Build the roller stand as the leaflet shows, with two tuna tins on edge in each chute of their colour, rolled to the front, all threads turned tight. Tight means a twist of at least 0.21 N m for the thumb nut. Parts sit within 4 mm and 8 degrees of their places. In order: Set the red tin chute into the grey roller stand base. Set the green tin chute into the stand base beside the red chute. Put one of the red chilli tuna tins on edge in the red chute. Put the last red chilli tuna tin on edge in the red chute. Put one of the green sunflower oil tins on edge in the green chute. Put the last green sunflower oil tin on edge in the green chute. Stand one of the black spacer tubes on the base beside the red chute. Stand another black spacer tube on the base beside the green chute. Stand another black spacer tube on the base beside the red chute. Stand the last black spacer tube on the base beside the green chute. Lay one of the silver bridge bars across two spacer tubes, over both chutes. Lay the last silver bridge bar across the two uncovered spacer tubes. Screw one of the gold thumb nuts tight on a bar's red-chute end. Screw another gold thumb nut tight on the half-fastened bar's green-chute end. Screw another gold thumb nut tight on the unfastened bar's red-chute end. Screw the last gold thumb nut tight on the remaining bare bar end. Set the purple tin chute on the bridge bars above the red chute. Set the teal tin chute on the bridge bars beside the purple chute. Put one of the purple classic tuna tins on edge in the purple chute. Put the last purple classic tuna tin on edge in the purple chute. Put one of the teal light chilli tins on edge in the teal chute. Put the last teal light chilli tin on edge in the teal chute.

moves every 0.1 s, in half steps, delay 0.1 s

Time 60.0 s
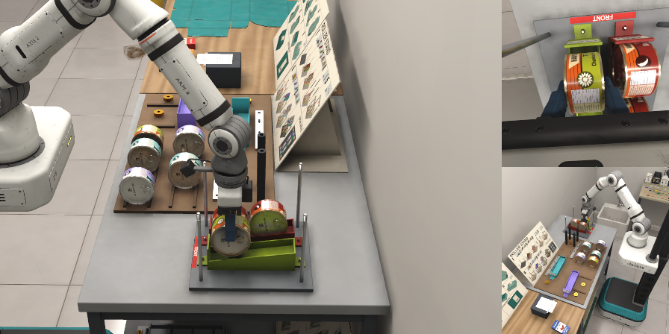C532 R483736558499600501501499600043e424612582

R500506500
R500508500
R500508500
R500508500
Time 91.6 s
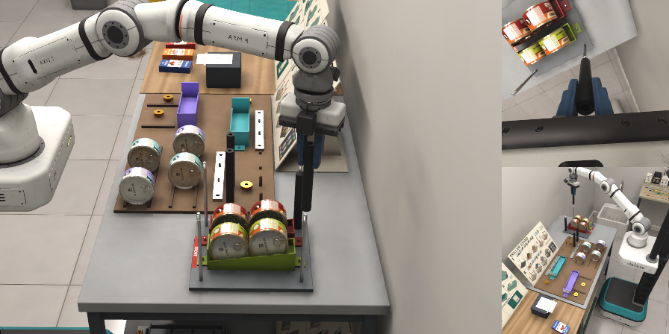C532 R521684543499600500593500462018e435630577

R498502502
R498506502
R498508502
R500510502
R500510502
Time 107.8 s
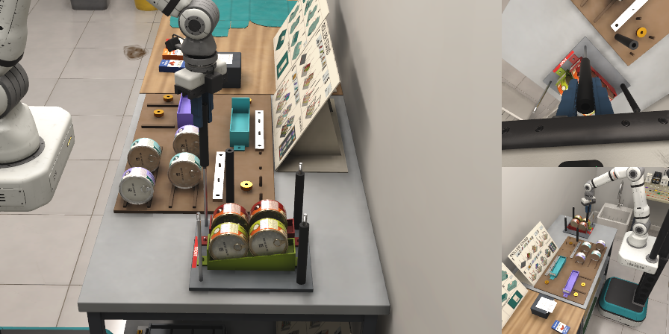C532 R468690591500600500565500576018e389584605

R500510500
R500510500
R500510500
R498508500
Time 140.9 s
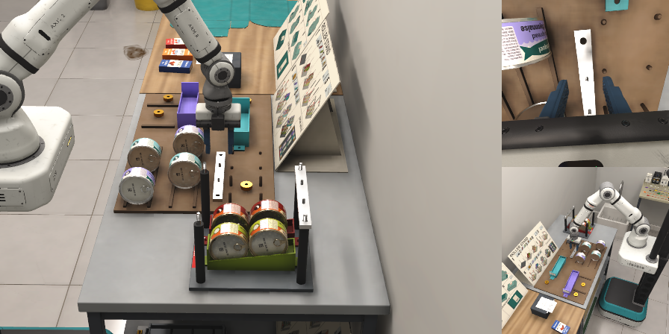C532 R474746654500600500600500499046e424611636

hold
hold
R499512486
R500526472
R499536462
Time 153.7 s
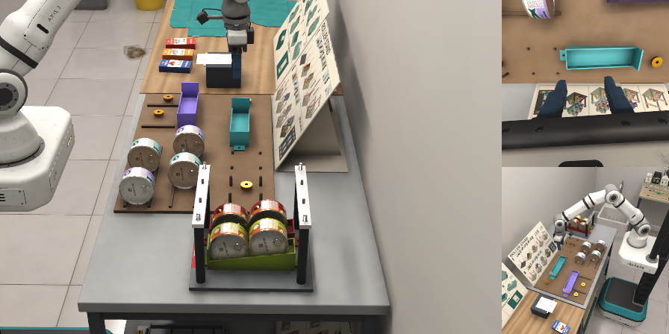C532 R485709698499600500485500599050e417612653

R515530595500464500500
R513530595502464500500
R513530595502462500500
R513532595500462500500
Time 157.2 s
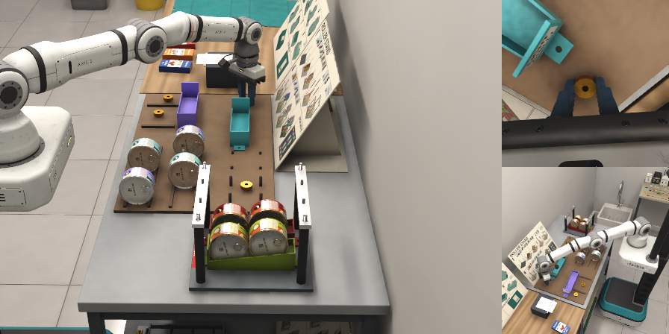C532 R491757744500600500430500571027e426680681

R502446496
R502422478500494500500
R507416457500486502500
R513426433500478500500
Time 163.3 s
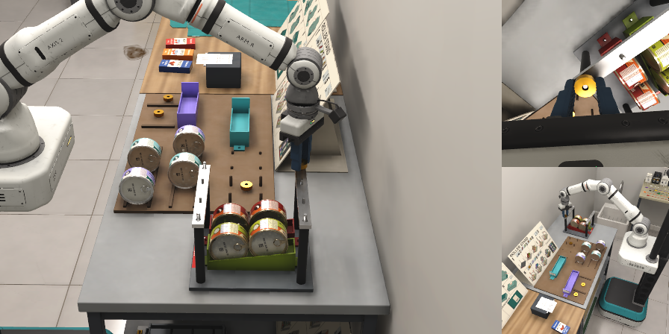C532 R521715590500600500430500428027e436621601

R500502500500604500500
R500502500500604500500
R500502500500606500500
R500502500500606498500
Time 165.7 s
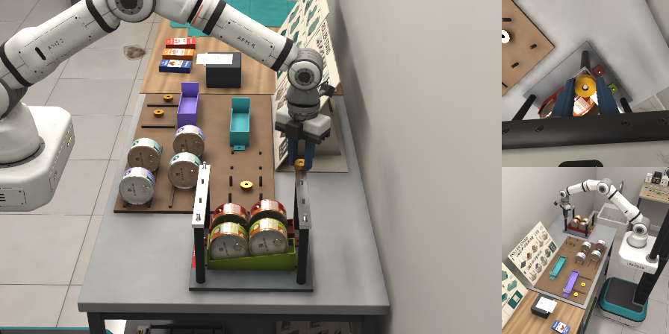C532 R521715590500600500569500428027e436621600

R500502500500596500513
R500502500500556500500
R500500500500506500500
R500498500500452500500
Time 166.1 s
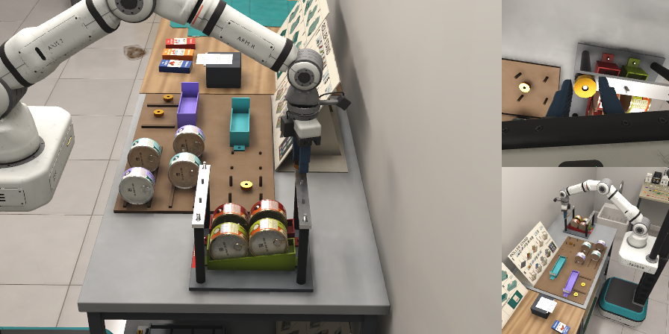C532 R521716590500600500522500403040e436621600

R500498500500412500500
R500500500500396500500
R500500500500394500500
R500500500500392500500
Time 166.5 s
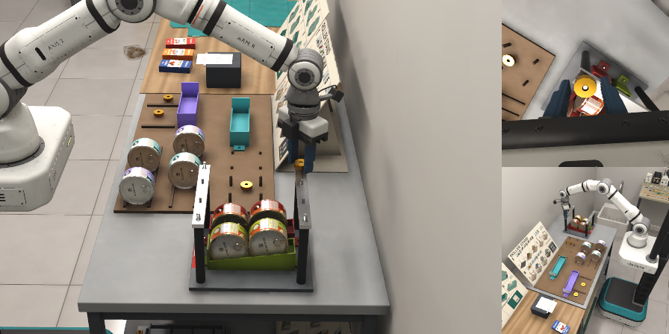C532 R521715590500600500576500435040e436621600

R500500500500392500500
R500500500500394500500
R500498500500394500500
R500498500500394500500
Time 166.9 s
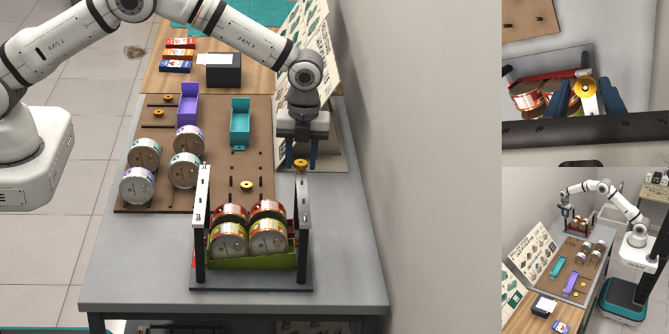C532 R521716590500600500600500510040e436622600

R500500500500394500500
R500500500500394500500
R500500500500394500500
R500500500500394500500
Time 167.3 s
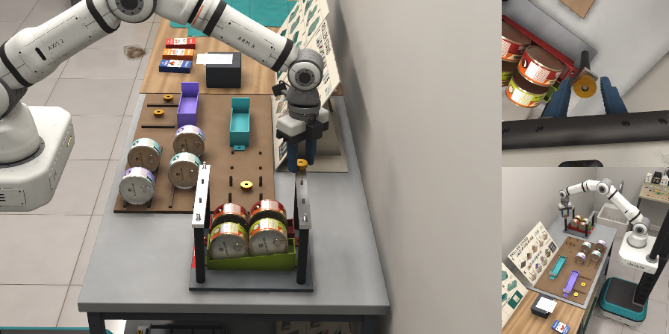C532 R521716590500600500563500578040e436622600

R498500500498394500500
R498500500498394500500
R500498500500392502500
R500500500500392502500
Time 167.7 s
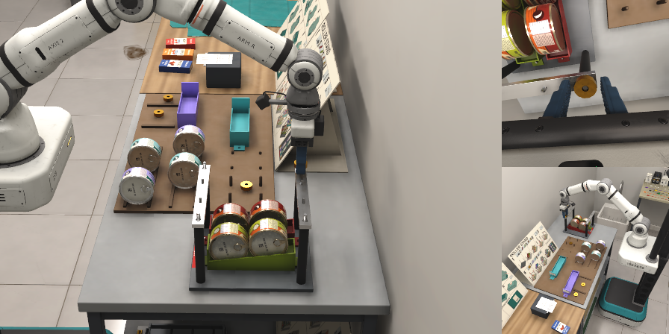C532 R521716590500600500488500599040e436622600

R500500500500394500500
R500500500500394500500
R498498500500394500500
R500500500500394500500
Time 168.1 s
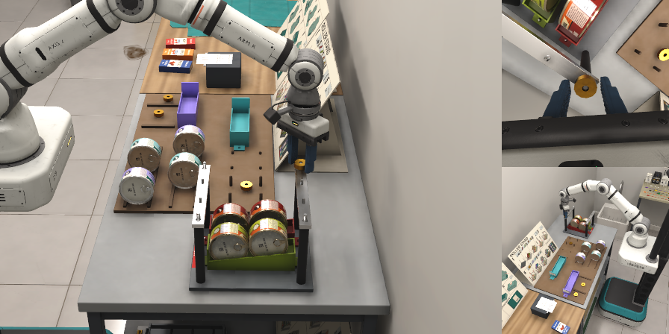C532 R521716590500600500420500560040e436622600

R500500500500394500500
R498500500500394500500
R498500500500394500500
R500500500500394500500
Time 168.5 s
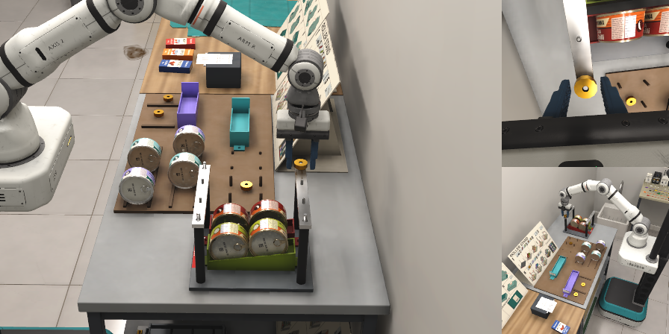C532 R521716590500600500401500485040e436621600

R500500500500394500500
R500500500500392500500
R500498500500402498483
R500498500500444498500
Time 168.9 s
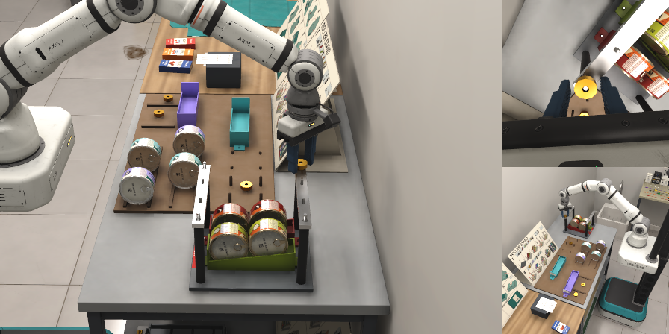C532 R521716590500600500442500419040e436621600

R498500500500488500500
hold
hold
hold
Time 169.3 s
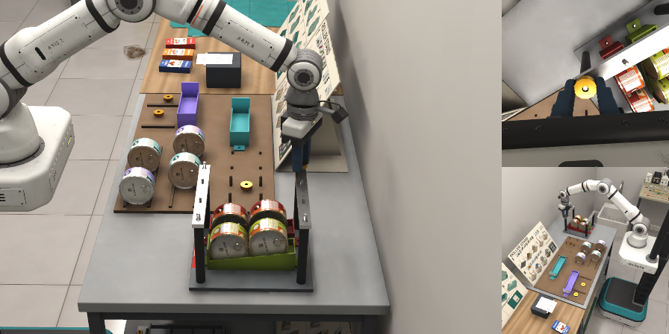C532 R521716590501600500453500411027e436621600

R500500500500502500495
hold
hold
R500500500500544500500
R498500500500588500500
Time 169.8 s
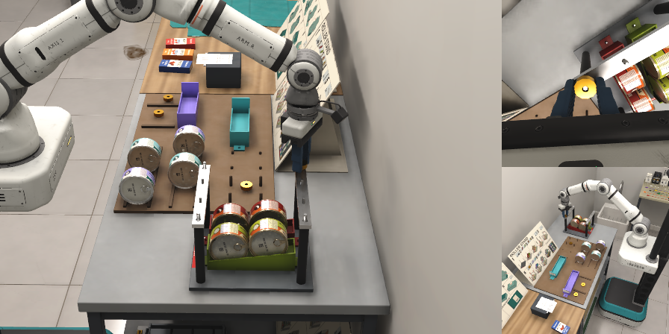C532 R521716590501600500449500414027e436621600

R498500500500606500500
R500502500500606500500
R500502500502606500500
R500502500502606500500
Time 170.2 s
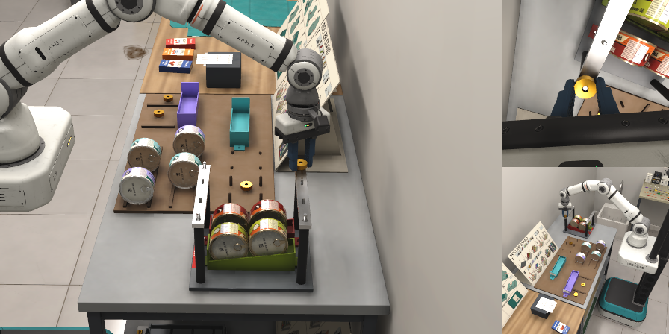C532 R521716590500600500403500474027e436621600

R500500500500606500500
R500500500500608500500
R500500500500608500500
R500500500500606500500
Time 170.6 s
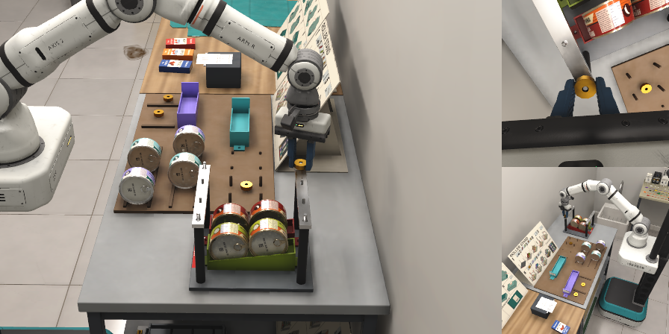C532 R521716590500600500415500552027e436622601

R500500500500606498500
R500500500500606498500
R500500500500606500500
R500500500500606500500
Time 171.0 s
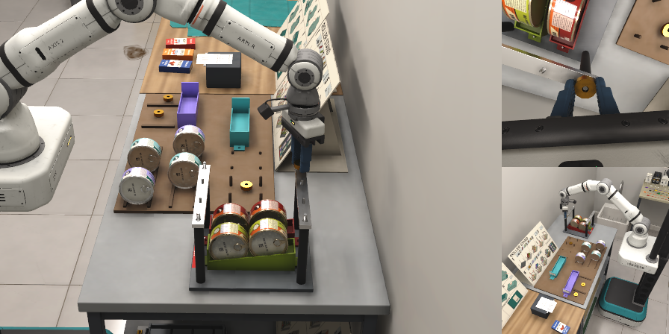C532 R521716590500600500477500597027e437622601

R500502500500608498500
R500502500500608498500
R500500500500606500500
R500500500500606500500
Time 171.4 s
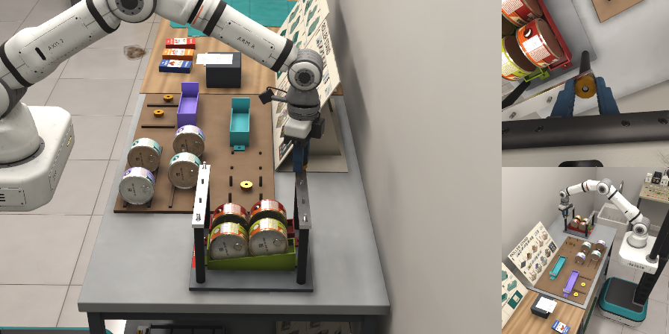C532 R521716590500600500554501584027e437622601

R500500500500606498500
R500500500500606498500
R500500500500608498500
R500500500500608498500
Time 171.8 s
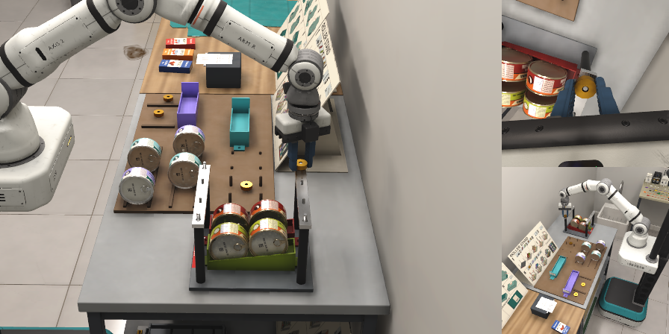C532 R521716590499600500598501520027e437622601

R500500500500606498500
R500500500500606498500
R500500500500606498500
R500500500500606498500
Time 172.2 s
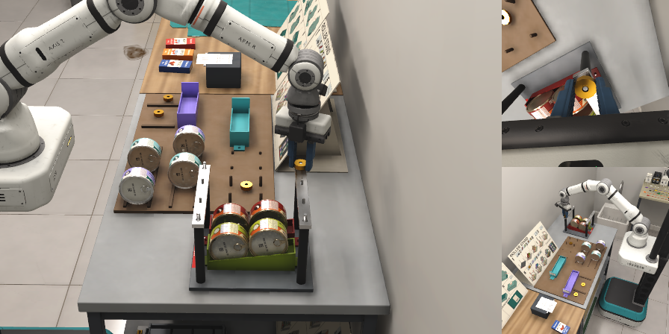C532 R521716590499600500582500443027e437622600

R500500500500606498500
R500500500500598498513
R500500500500558500500
R498500500500506500500
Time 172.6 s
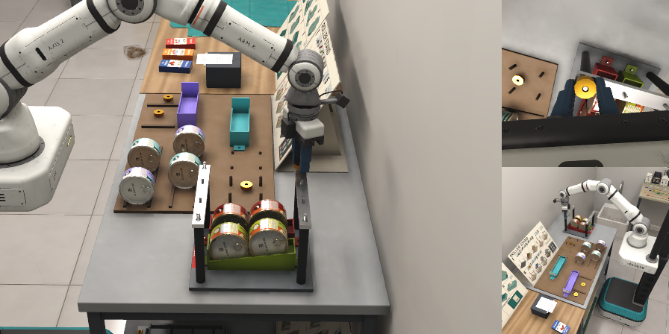C532 R521716590500600500524500403027e437622600

R500500500500452500500
R500500500500412500500
R500500500500396500500
R500500500500394500500
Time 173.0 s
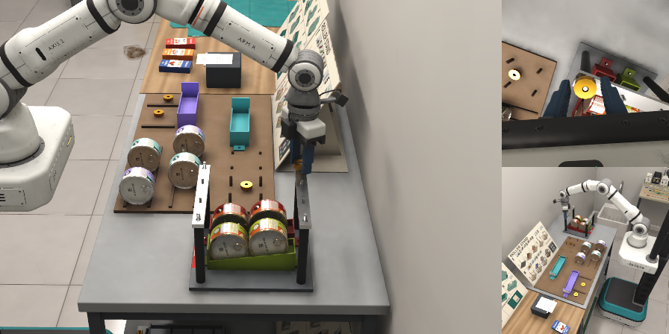C532 R521716590499600500562500421040e437622600

R498498500500394500500
R498498500500394500500
R500500500500394500500
R500500500500392500500
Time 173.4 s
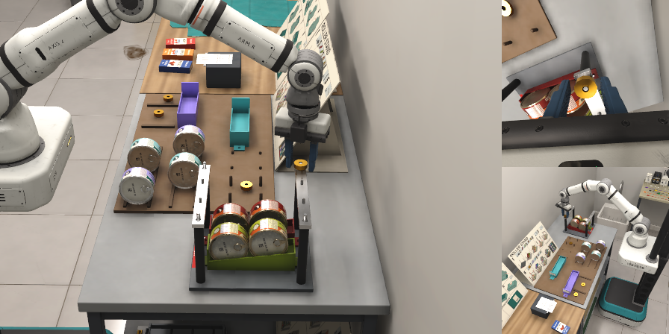C532 R521716590500600500599500489040e436622600

R500500500500392500500
R498498500500394500500
R498500500500394502500
R500500500500394502500
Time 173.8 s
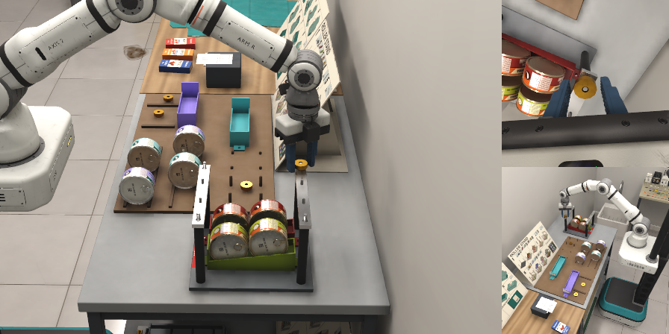C532 R521716590500600500577500564040e436622600

R500500500500394500500
R500498500500394500500
R500498500500394500500
R500500500500394500500
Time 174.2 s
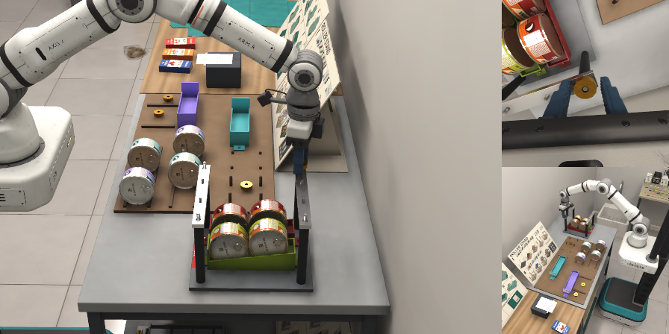C532 R521716590500600500508500600040e437622600

R500500500500394500500
R500500500500394500500
R500500500500392500500
R500500500498392500500
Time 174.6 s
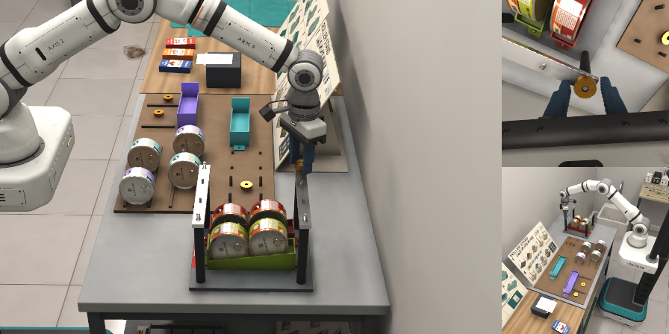C532 R521716590500600500434500575040e437622600

R498498500498394500500
R498498500500394500500
R500500500500394500500
R500500498500394500500
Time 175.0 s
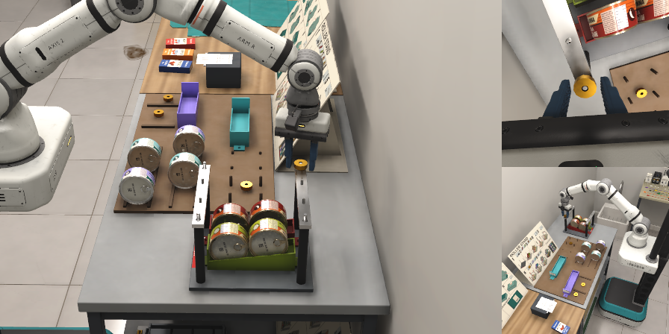C532 R521716590500600500400500504040e436622601

R500500500500394500500
R498498500500394500500
R500500500500394500500
R500500500500402500483
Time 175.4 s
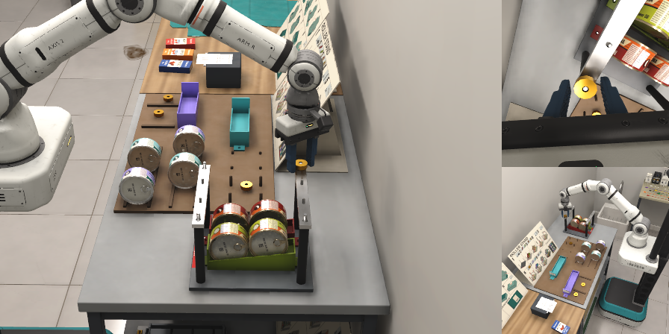C532 R521716590500600500427500432040e436622600

R500500500500444500500
R500498500500488500500
hold
hold
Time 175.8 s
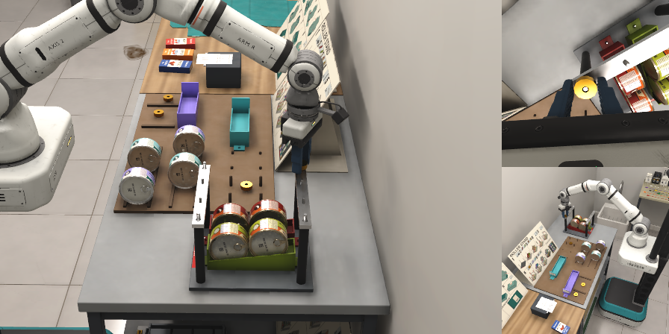C532 R521716590500600500453500411028e436622600

hold
R498500500500502500495
hold
R498500500500500500500
hold
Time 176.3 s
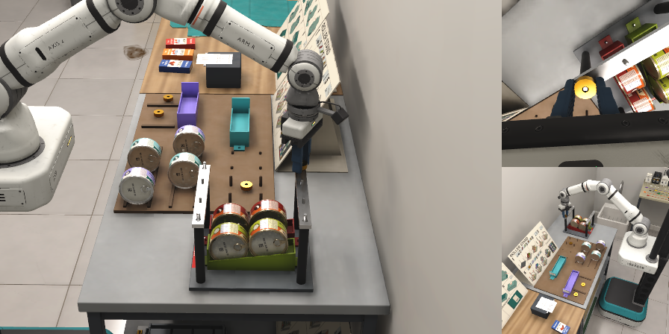C532 R521716590500600500453500412027e436622600

hold
R498500500500544500500
R498500500500588500500
R498500500500606500500
R500500500500608500500
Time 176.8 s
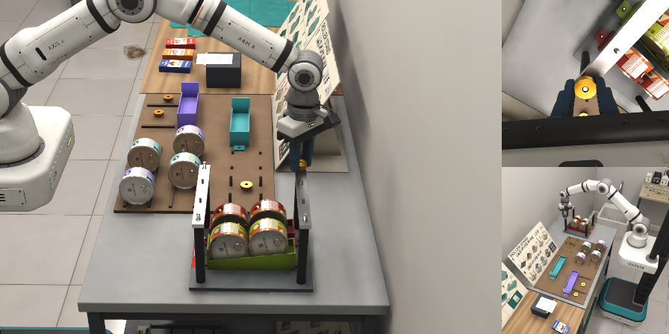C532 R521716590500600500415500447027e436622600

R500500500500606498500
R500500500500606498500
R500500500500606500500
R500500500500606498500
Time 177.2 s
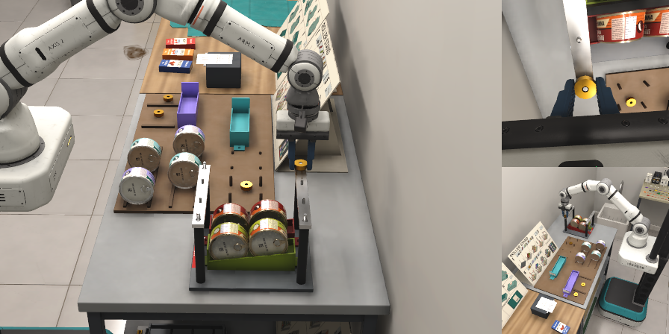C532 R521716590500600500403500524027e437622600

R500500500500606498500
R500500500500608500500
R500500500500608500500
R500500500500606498500
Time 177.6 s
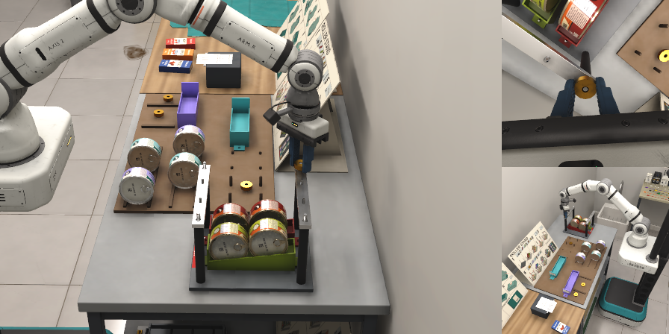C532 R521716590499600500450500586027e437622600

R500500500500606498500
R500500500500606498500
R500500500500606500500
R500500500500608500500
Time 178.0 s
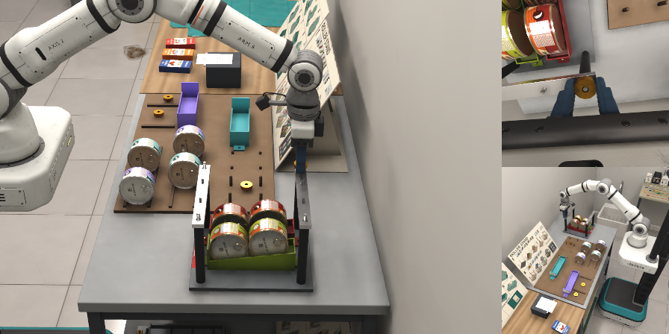C532 R521716590500600500527501596027e437622601

R500500500500608500500
R500500500500606498500
R500500500500606498500
R500500500500606498500
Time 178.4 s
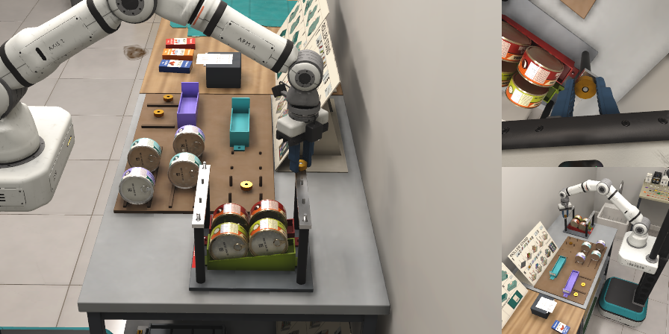C532 R521716590499600500588501548027e437622601

R500500500502606498500
R500500500502606498500
R500500500500608500500
R500500500500608500500
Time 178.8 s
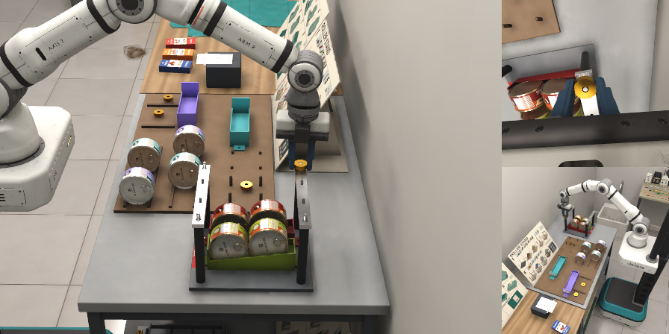C532 R521716590500600500595500470027e437622600

R500500500500606500500
R500500500500606500500
R500500500500606498500
R498500500500598498513
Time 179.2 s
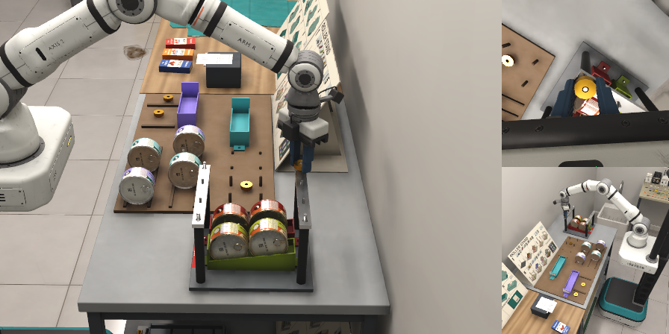C532 R521716590500600500545500411027e437622600

R498500500500558500500
R498500500500506500500
R500498500500450500500
R500498500500412500500
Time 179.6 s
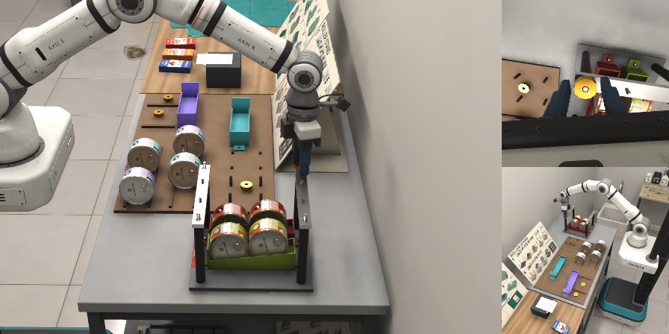C532 R521716590500600500537500407040e436622600

R500500500500396500500
R500500500500394500500
R500500500500394500500
R500500500500394500500
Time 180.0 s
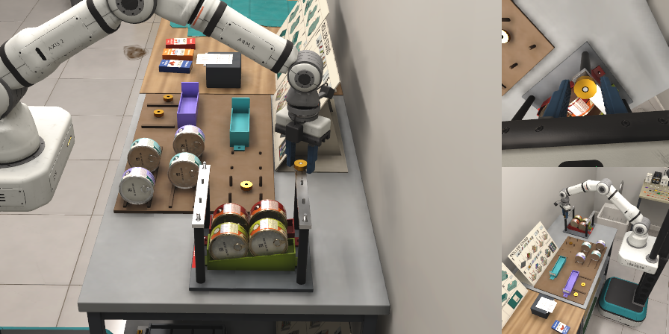C532 R521716590500600500592500461040e437622600

R498498500500394500500
R498498500500394500500
R500500500500394500500
R500500500498394500500
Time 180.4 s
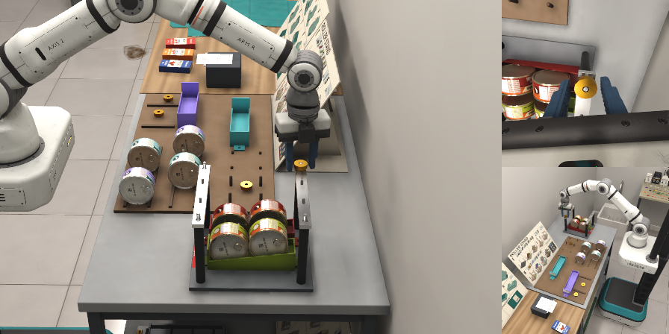C532 R521716590500600500592500538040e437622600

R500500500498392500500
R500498500500392500500
R500500500500394502500
R500500500500394502500
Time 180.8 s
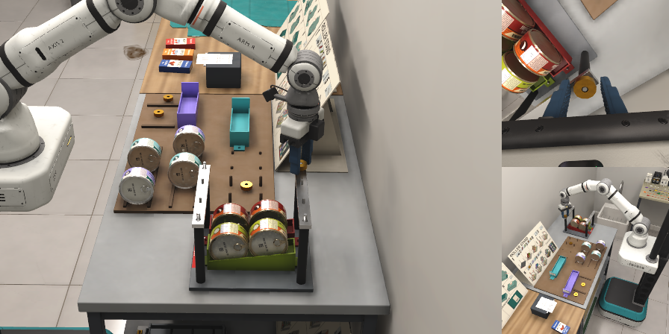C532 R521716590500600500537500593040e437622600

R498500500500394500500
R498498500500394500500
R500498500500394500500
R500500500500394500500
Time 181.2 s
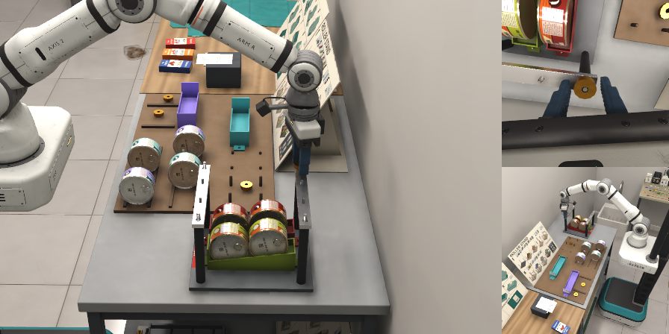C532 R521716590500600500459500591040e437622600

R500500500500394500500
R500498500500394500500
R500500500500394500500
R500500500500392500500
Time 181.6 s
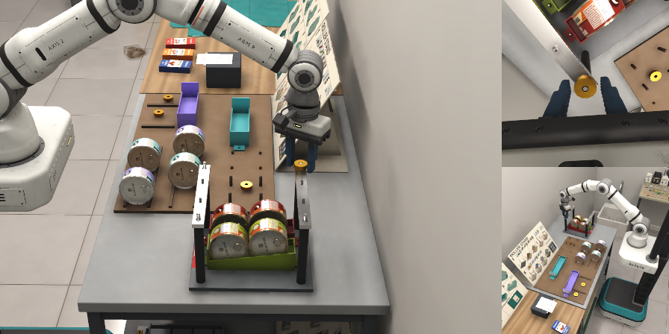C532 R521716590500600500406500534040e437622600

R498500500500392500500
R498498500500394500500
R500498500500394500500
R500500500500394498500
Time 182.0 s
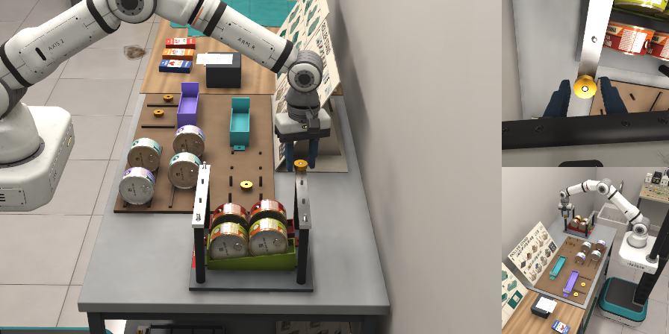C532 R521716590500600500410500456040e437622600

R500500500500394498500
R500498500498402500483
R500500500498444500500
R500500500500488500500
